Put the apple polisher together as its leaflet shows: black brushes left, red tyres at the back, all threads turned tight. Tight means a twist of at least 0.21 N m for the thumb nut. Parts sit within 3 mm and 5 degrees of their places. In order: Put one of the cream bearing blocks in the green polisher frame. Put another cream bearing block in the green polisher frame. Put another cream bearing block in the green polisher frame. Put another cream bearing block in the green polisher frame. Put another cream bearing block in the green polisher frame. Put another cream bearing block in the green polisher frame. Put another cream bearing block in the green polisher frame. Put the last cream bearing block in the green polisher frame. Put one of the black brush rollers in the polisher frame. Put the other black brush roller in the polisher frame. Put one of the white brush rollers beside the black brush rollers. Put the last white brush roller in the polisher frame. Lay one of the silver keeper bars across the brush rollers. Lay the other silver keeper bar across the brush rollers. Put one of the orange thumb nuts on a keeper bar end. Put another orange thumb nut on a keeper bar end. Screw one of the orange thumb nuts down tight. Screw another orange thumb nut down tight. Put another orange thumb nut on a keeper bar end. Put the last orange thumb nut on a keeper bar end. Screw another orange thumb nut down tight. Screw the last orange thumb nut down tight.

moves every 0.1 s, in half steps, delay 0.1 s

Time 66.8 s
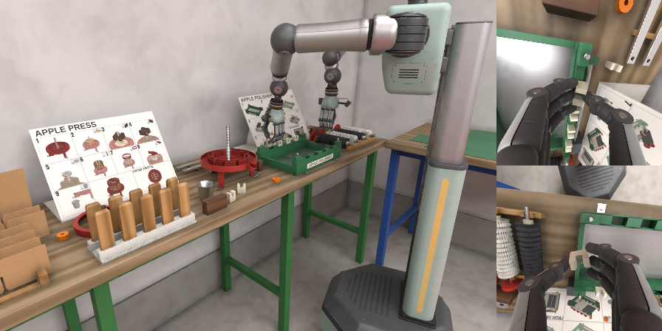C519 R599584634500600500441500419026t500478644i523518646m500522647r477518646e635482690 L530592612488598516425480563011t500514645i523489647m500486647r477490646e535489534

L504512496506496503500
L502508496
L502506496
L502504496
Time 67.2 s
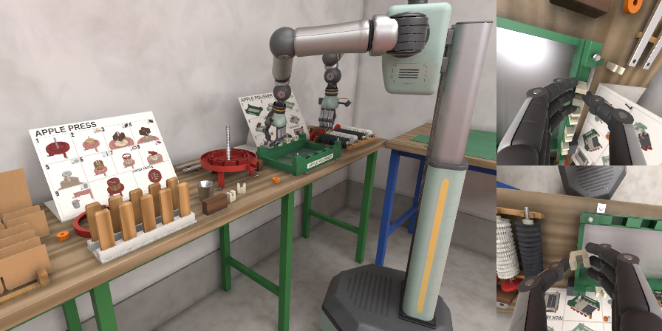C519 R599584634500600500441500419026t500478644i523518646m500522647r477518646e635482690 L531594612485597521422476558011t500514645i523489647m500486647r477490646e534492531

L502504496496500498500
L500504500489500491500
L496502504482500484500
L493504505480500482500
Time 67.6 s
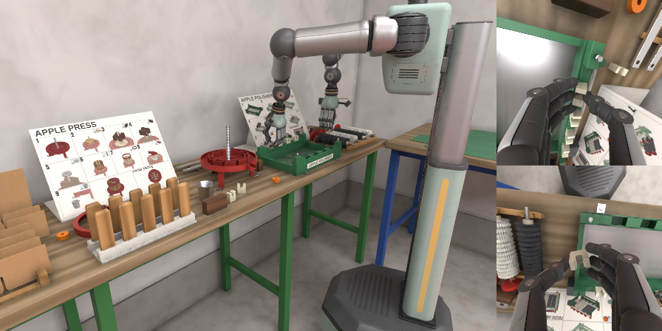C519 R599584634500600500441500419026t500478644i523518646m500522647r477518646e635482690 L531596612488598517421480558011t500514645i523489647m500486647r477490646e535492533

L493504505480500482500
L494506503482500484500
L496504504487500487500
L498500500493500493500
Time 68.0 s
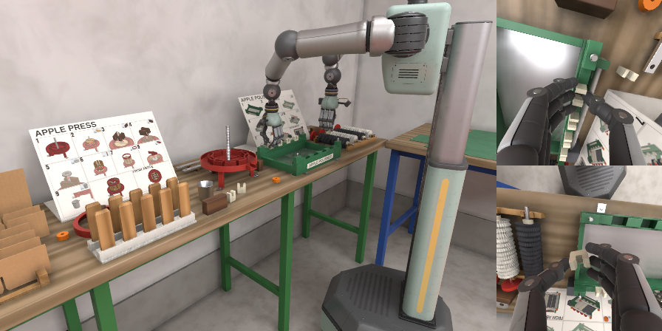C519 R599584634500600500441500419026t500478644i523518646m500522647r477518646e635482690 L530597614502600503420500560011t500514645i523489647m500486647r477490646e540494545

hold
hold
L500500498
L500502498
